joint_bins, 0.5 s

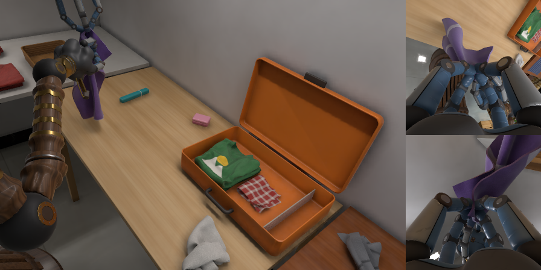R joints 55 30 -107 122 -3 -36 -32, 610 169 376, 67 72 -20, -60 68 43, 6, tips 0 -13 175, 11 2 174, 1 12 174, -11 -4 174. L joints 63 88 -90 116 95 -75 -145, 631 237 438, 8 -29 -95, 95 -26 16, 10, tips 0 15 174, 8 2 171, -3 -15 174, -15 3 175. Torso joints 503. Base. Camera 242 -866 850, 53 59 -61, 78 -62 8

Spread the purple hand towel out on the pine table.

119 194 153 141 228 108 114 0 128 128 128 128 128 128 128 128 128 128 128 128 116 127 132 126 129 135 152 0 128 128 128 128 128 128 128 128 128 128 128 128 129 128 128 128
